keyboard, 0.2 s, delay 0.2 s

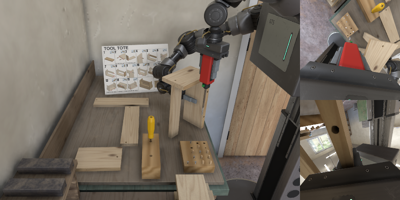R 231 582 990, 68 0 -73, 73 0 68, 18. L 214 350 790, 1 100 1, -64 0 77, 42. Base. Camera 741, 0 51 86, 100 -1 0

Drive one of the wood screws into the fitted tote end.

R> x18 L> a12 r45 w11 x10
